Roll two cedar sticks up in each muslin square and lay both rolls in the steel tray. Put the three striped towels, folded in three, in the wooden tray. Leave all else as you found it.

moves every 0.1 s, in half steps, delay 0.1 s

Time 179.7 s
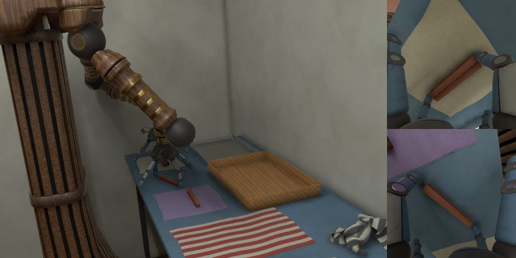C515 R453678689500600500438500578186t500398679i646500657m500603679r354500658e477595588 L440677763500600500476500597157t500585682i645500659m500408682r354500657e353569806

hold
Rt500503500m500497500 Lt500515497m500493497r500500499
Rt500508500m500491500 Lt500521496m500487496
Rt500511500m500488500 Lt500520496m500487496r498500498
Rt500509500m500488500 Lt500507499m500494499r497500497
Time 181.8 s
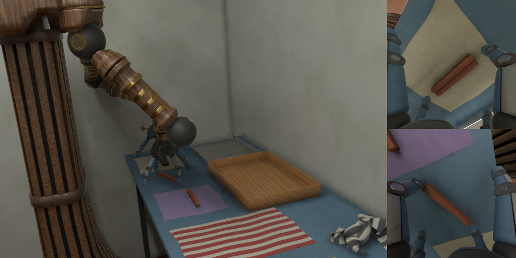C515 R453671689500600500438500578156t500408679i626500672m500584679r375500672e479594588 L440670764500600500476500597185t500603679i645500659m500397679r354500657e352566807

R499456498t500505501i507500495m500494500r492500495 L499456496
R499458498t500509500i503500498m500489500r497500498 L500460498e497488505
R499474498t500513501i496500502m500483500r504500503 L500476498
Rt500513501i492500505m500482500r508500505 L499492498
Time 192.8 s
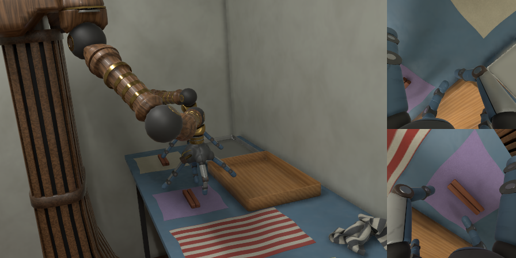C515 R492661624500600500476500597093t500437679i646500658m500550679r354500657e469569525 L485655703500600501476499597027t500523678i645500658m500477679r357500661e417589780

R515496489t500513500m500488500 L502500490r495500496
R517498488t500513500m500488500 L502498490r497500497
R519498488t500513500m500487500 L502498490
R519498490t500513500m500487500 L503500488
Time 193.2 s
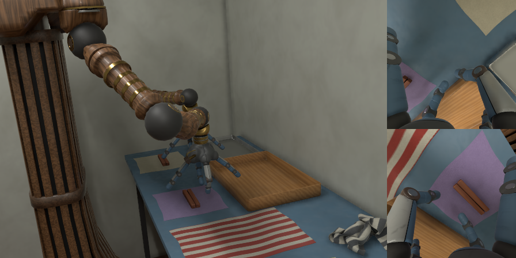C515 R496661621500600500476500597062t500454679i646500658m500535679r354500657e469567524 L486655700500600500476499597028t500524678i645500658m500476679r355500658e418590778

R516498492t500513500m500494500 L503500486
R514498493t500513499m500495499 L504500483
R512498495t500505499m500497499 L507502479
R512498495t500502498i499500501m500491497r502500502 L507502479
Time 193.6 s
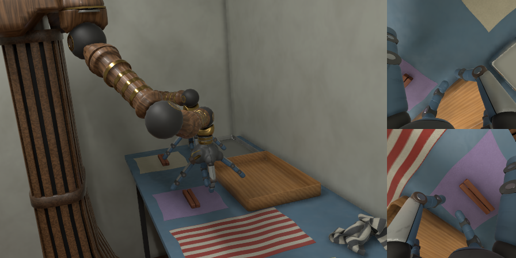C515 R501661619500600500476500597035t500471679i646500658m500525679r354500657e469566523 L488655696500600501476499597028t500524678i645500658m500476679r354500658e421591775

R511498497t500502500i500500499m500499500r499500500 L505500479
R511500497t500503501 L505500481
R513500497t500503501 L505502481
R513500497t500500499m500500501 L507502481
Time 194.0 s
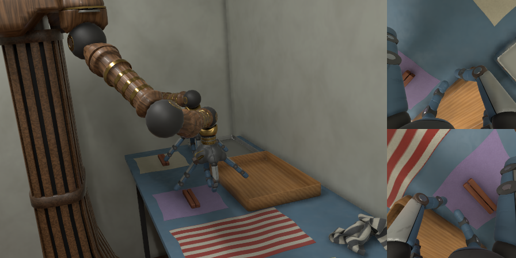C515 R504661618500600500476500597031t500473679i642500661m500523678r354500657e470565523 L490656692500600501476499597028t500524678i645500658m500476679r354500658e425591772

R511500497t500504498i503500497m500494497r503500502 L507502479
R511498497t500502500i505500495m500501500r501500500 L505502479
R513498497t500501500i505500495m500498499r501500500 L505502479
R513500497t500503498i503500498m500494497r503500503 L505502481
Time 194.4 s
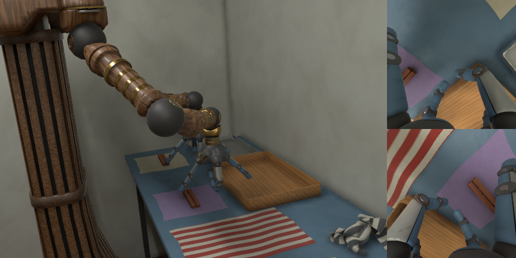C515 R507661617500600500476500597026t500476678i640500663m500521678r356500658e471564523 L491657687500600501476499597028t500524678i645500658m500476679r354500658e428592768

R513500497t500506497i498500502m500489495r505500504 L505502481
R511500497i494500504m500492496r508500506 L505502481
R511500499i492500506r508500506 L505502479
R509500498t500496503i508500493m500511505r495500496 L505502479
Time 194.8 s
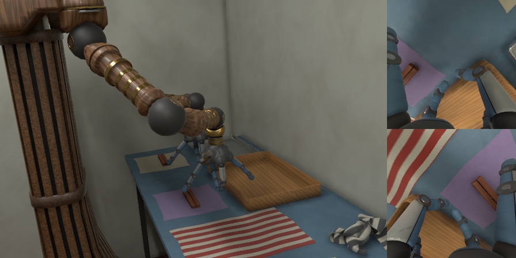C515 R511661617500600500476500597011t500481675i635500667m500512673r363500664e472564524 L493657681500600501476499597028t500524678i645500658m500476679r354500658e431593764

R504500499r493500495 L505504481
Rt500496503r493500495 L505504481
Rr496500497 L505504479
R498500501 L505504481
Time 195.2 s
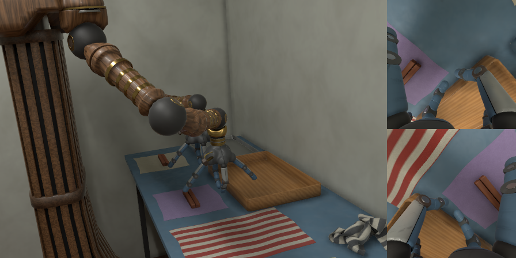C515 R512662616500600500476500597027t500476679i645500658m500523678r356500659e472564524 L495658677500600501476499597028t500524678i645500658m500476679r354500658e434593760

Rr499500499 L503504480
L503504480
R498500501 L503506480
L505506481
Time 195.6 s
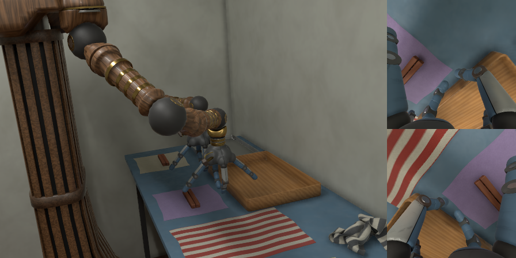C515 R512662616500600500476500597028t500476679i646500658m500523679r354500658e472564524 L496660672500600501476499597028t500524678i645500658m500476679r354500658e436593756

R498500501 L505504481
L503504480
R498500501 L503506480
L503506480
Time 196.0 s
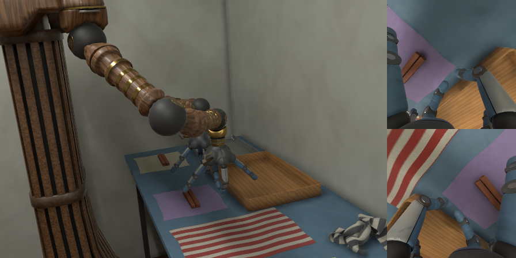C515 R512662616500600500476500597028t500476679i646500658m500523679r354500658e472564524 L498661667500600501476499597028t500524678i645500658m500476679r354500658e439593752

R498500501 L502504484
L500502490
L499500496498500500500
hold
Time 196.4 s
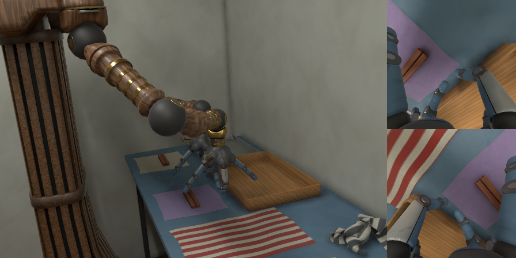C515 R512663616500600500476500597028t500476679i646500658m500523679r354500658e472564524 L499663664500600500476500597028t500524678i645500658m500476679r354500658e440594750

hold
hold
hold
R498504500 L498502500
R498510500 L498508501
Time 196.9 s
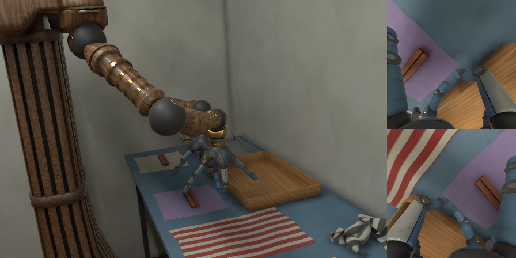C515 R512663616500600500476500597028t500476679i646500658m500523679r354500658e472564524 L499663664500600500476500597028t500524678i645500658m500476679r354500658e440594750

R498514501 L498516501
R498518501 L498520501
R498522501 L498522501
R498522501 L498522501
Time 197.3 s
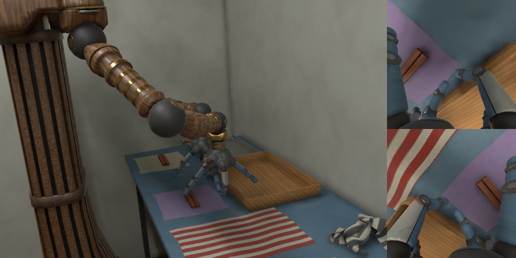C515 R512667616500600500476500597028t500476679i646500658m500523679r354500658e471566525 L499667664499600500476500597028t500524678i645500658m500476679r354500658e439595749

R498522501 L498522501
R498520501 L497520503
R498516501 L498516501
R498510501 L498512501e504496499
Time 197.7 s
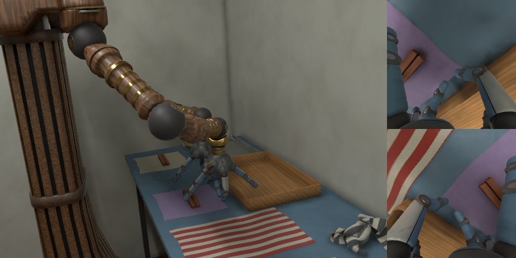C515 R512672616500600500476500597028t500476679i646500658m500523679r354500658e470569527 L499672664500600500476500597028t500524678i645500658m500476679r354500658e438596748

R498504501
hold
hold
hold
hold
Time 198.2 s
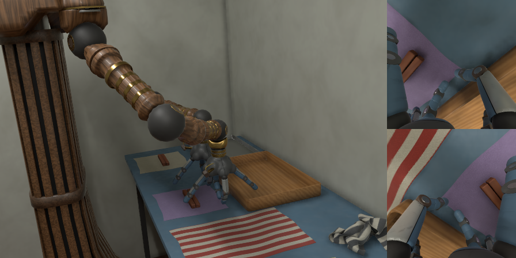C515 R512673616500600500476500597028t500476679i646500658m500523679r354500658e470569527 L499673664500600500476500597028t500524678i645500658m500476679r354500658e438595749

R498500500 L500502500
R500504500 L500504500
R500506502 L498506501
R500508502 L500508502
R500508502 L500510502
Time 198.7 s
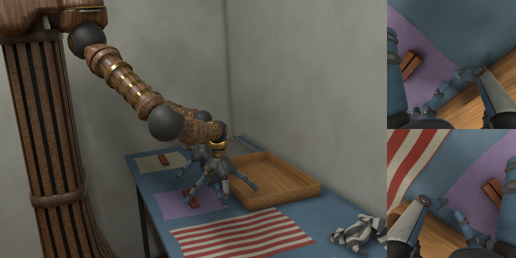C515 R512675616500600500476500597028t500476679i646500658m500523679r354500658e470570527 L499674664500600500476500597028t500524678i645500658m500476679r354500658e438596748

R500508502 L500510502
R500510502 L500510502
R498510501 L500510502
R498506501 L500506502
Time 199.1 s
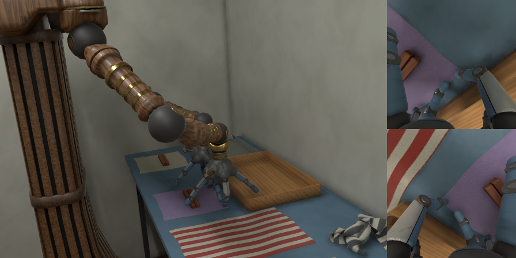C515 R512677616500600500476500597028t500476679i646500658m500523679r354500658e470571528 L499677664500600500476500597028t500524678i645500658m500476679r354500658e438596747

R498504501 L500504502
hold
L498502501
Lt500500501
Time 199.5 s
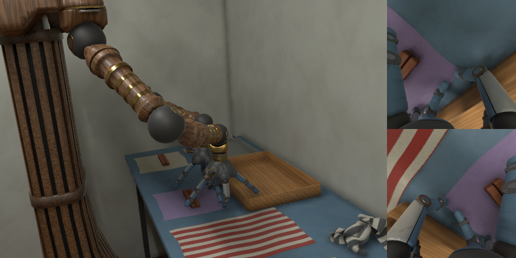C515 R512678616500600500476500597027t500477679i646500658m500523679r354500658e470571528 L500678664500600500476500597027t500523679i645500658m500477679r354500658e438596747

hold
Rt500502500m500498500 Lt500499500m499502500
R497502503t500505500m500496500 L499502498t500495500m499505500
R496502507 L499502496
R496502507t500504500m500496500 L499502496t500496500m500505500
R496502507t500504500m500496500 L499502496t500496500m500505500
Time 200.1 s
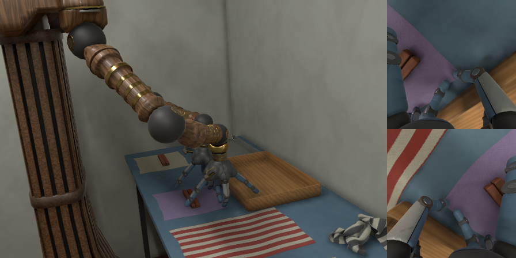C515 R512678617500600500476500597019t500482678i646500658m500520678r354500658e470571529 L500678663500600500476500597018t500518678i645500658m500481679r354500658e438596747

R496502507t500504501m500496501 L499502496t500496500m500505500
R496502507t500504501m500496501 L499502496t500496500m500505500
R496502507t500504500m500496500 L499502496t500496500m500505500
R496502507t500505500m499495500 L499502496t500496500m500504500
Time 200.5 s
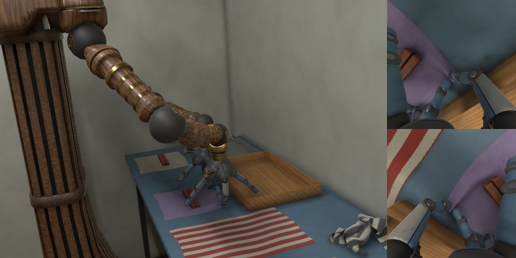C515 R512678618500600500476500597007t500488679i646500658m501514679r354500658e471572530 L500678662500600500476500597007t500513678i645500658m500487679r354500658e439596745

R496502507t500504500m499496500 L499502498t500496500m500504500
R496502507t500504501m500496501 L499502498t500496500m500504500
Rt500501500m500496500 Lt500496501m500504501
Rt500500499m500494501 Lt500501500m500506502
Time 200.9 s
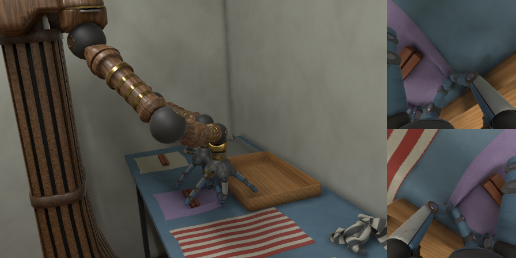C515 R512677620500600500476500597000t500491680i646500658m500510680r354500658e471572531 L500677661500600500476500597000t500510679i645500658m500490679r354500658e439596745

Rt500507497m500492496r501500501 Lt500494497m500508496r501500501
Rt500516491i494500505m500483488r506500505 Lt500483491i494500505m500520487r506500505
Rt500525486i492500506m500473479r508500506 Lt500475485i492500506m500528477r508500506
Rt500525484i492500506m500469477r508500506 Lt500475484i492500506m500532475r508500506
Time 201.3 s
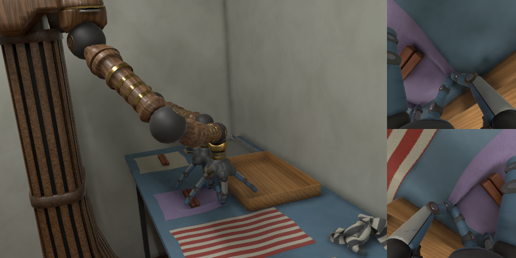C515 R512677620500600500476500597000t500491680i643500660m500509680r358500660e471572531 L500677661500600500476500597000t500510680i642500660m500491681r358500660e439596745

Rt500524485i492500506r508500506 L498506500i492500506m500533476r508500506
Ri492500506r508500505 Li492500505r508500505
Ri492500505r508500505 Li492500505r508500505
Ri492500505r508500505 Li492500505r508500505
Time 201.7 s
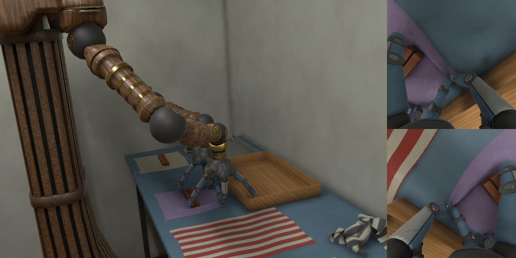C515 R512677620500600500476500597000t500492680i632500668m500510680r368500668e471572531 L500677661500600500476500597000t500509680i632500668m500491681r368500668e439596745

Ri492500505r508500505 Li492500505r507500504
Ri492500505r508500504 Li492500505r507500504
Ri491500505r508500504 Li491500504r507500504
Rr507500504 Li491500504r506500503
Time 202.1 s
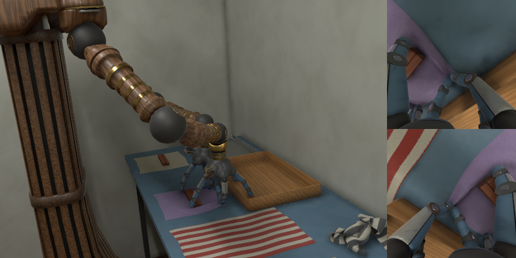C515 R512677620500600500476500597000t500492680i623500674m500510680r378500673e471572531 L500677661500600500476500597000t500509680i623500673m500491681r377500673e440596745

Ri495500502 Li494500503r506500503
Ri496500501r504500502 Lr505500503
R495502503i497500501 L498504500r503500502
R495500503 L498500500
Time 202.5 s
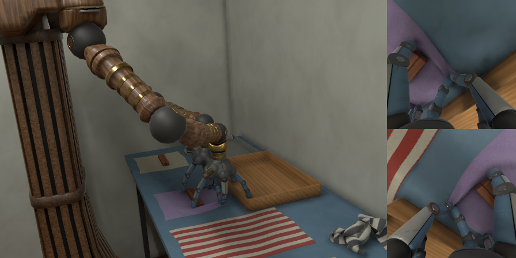C515 R512677620500600500476500597000t500492680i616500677m500510680r384500677e471572530 L500677661500600500476500597000t500509680i616500677m500491681r384500677e440596745

R496494501 L496496501
R496488501 L496490501
R496484501 L496484501
R496482501 L496482501
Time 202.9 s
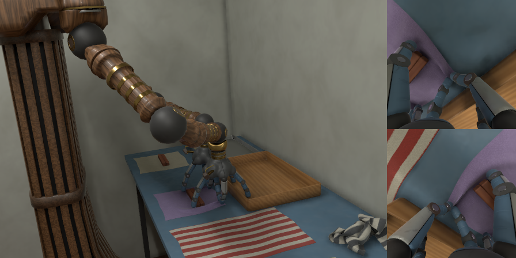C515 R511676620500600500476500597000t500492680i615500677m500510680r385500677e471571530 L500676660500600500476500597000t500509680i616500677m500491681r384500677e440596745

R496484501 L496482501
R496484501 L496484501
R498486501 L498486501
R498490501 L498490501
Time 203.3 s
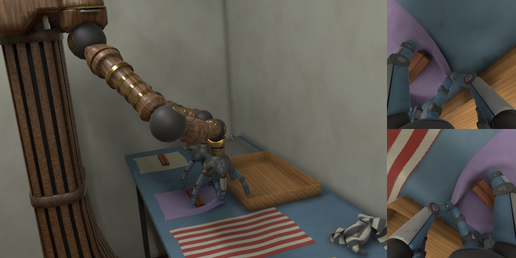C515 R511672620500600500476500597000t500492680i615500677m500510680r385500677e471570529 L500672660500600500476500597000t500509680i616500677m500491681r384500677e440595746

R498494501 L498494501
R498496500 L498496501
hold
hold
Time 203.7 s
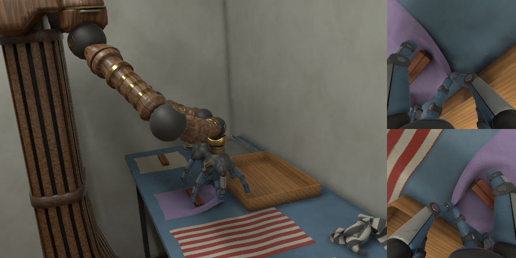C515 R511671619500600500476500597000t500492680i615500677m500510680r385500677e471569528 L500671660500600500476500597000t500509680i616500677m500491681r384500677e440595746

hold
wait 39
R494494500 L494494500
R490488500 L490488500
R485480501 L488482497
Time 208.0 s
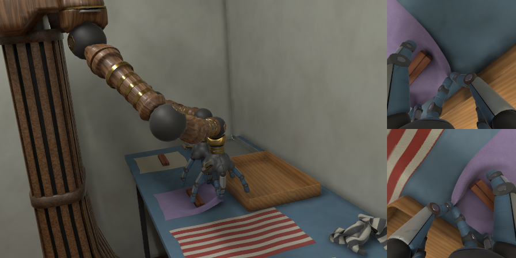C515 R510670619500600500476500597000t500492680i615500677m500510680r385500677e471569528 L499670660500600500476500597000t500509680i616500677m500491681r384500677e440595746

R484476500 L484478496
R482476498 L482476498
R478478497 L480478497
R478480497 L479478495e503496503
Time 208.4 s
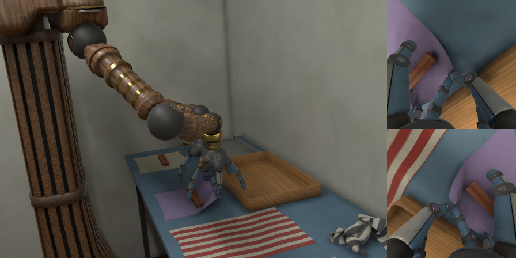C515 R506665619500600500476500597000t500492680i615500677m500510680r385500677e470567525 L496665659500600500476500597000t500509680i616500677m500491681r384500677e439596747

R478480497 L476480496e503496503
R476482496 L476482496
R474484496 L474486496
R472486495 L472488495
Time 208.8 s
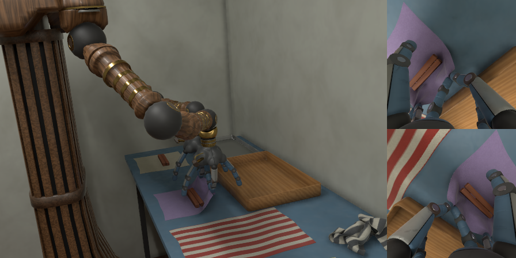C515 R501662618500600500476500597000t500492680i615500677m500510680r385500677e468566522 L491661658500600500476500597000t500509680i616500677m500491681r384500677e438596748

R470490495 L472490495
R470492495 L472490495
R472492495 L470492495
R472494495 L470494495
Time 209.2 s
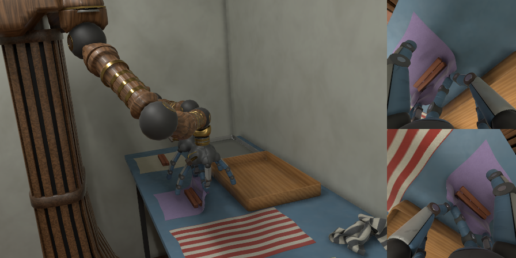C515 R495660616500600500476500597000t500492680i615500677m500510680r385500677e465565520 L485660656500600500476500597000t500509680i616500677m500491681r384500677e436597748

R470496495 L472496495
R470496495 L472498495
R470498495 L470500495
R470502495 L468502494
